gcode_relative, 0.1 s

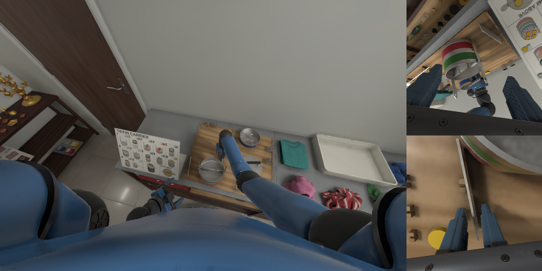R 523 -101 43, -11 -1 -99, -4 100 -1, 24. L 233 148 241, 59 -32 -74, 76 52 38, 94. Base. Camera 100 5 940, 55 4 -84, 7 -100 0

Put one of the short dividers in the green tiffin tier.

T1 G91 G1 X0.0 Y0.0 Z0.0 A0.0 B0.0 C0.0 S0.1
